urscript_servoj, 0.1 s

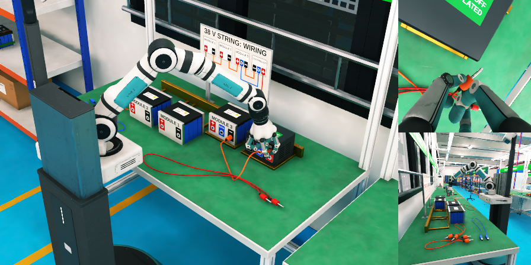R joints 38 36 90 3 39 74, 580 -397 116, 22 -14 -97, -41 -91 4, 20, tips 0 -8 147, -20 6 94, 8 20 146, -13 21 151, -26 -8 108. Torso joints 632. Base. Camera -927 -1485 1394, 60 59 -54, 70 -71 1
servoj([0.6630, 0.6196, 1.5736, 0.0437, 0.6858, 1.2976])
rq_move(222)
set_thumb([0.000, -0.008, 0.147])
set_index([-0.020, 0.006, 0.094])
set_middle([0.008, 0.020, 0.146])
set_ring([-0.013, 0.021, 0.151])
set_little([-0.026, -0.008, 0.108])
set_torso([0.632])
set_base([0.000, 0.000, 0.0000])

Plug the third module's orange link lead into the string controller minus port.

servoj([0.6294, 0.5211, 1.7497, 0.1449, 0.6337, 1.1017])
rq_move(246)
set_thumb([0.000, 0.015, 0.130])
set_middle([0.004, 0.003, 0.137])
set_ring([-0.010, 0.011, 0.147])
set_little([-0.026, -0.008, 0.109])
